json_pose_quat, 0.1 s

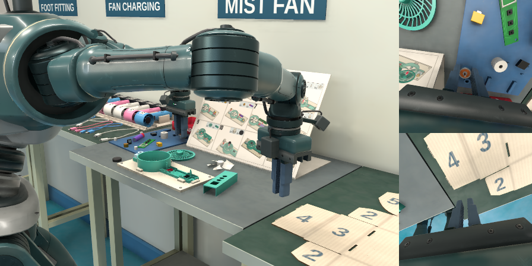R 440 -339 99, 0 0 -100, 3 -100 0, 10. L 556 341 34, 0 0 -100, -18 98 0, 24. Base. Camera -109 -980 452, 47 84 -27, 87 -49 0
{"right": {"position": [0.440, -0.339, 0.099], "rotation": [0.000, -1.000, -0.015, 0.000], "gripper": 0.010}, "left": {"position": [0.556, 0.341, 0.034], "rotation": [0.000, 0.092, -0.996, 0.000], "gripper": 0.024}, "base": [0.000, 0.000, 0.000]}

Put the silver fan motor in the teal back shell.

{"right": {"position": [0.439, -0.339, 0.098]}, "left": {"position": [0.547, 0.332, 0.063], "rotation": [0.001, 0.093, -0.996, 0.000], "gripper": 0.000}}
